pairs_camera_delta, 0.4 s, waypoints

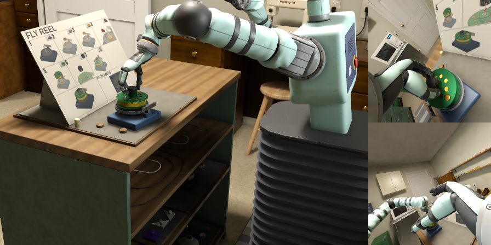R 155 -412 1623, -9 52 -85, -90 -40 -15, 81, tips 13 -10 103, 18 89 104, 3 90 105. L -157 -102 1430, -3 91 41, 68 -28 68, 33, tips 12 -16 105, 20 -62 105, 6 -62 105. Camera 601, 3 -92 -40

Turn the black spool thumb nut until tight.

R: position x=+1 y=+0 z=+0 rotation rx=+0.1 ry=+0.0 rz=+0.1 | L: position x=+1 y=-1 z=+0 rotation rx=+0.3 ry=-21.3 rz=-9.5 grip=-8 thumb thumb_x=+0 thumb_y=-4 thumb_z=+0 index index_x=+0 index_y=+4 index_z=+0 middle middle_x=+0 middle_y=+5 middle_z=+0
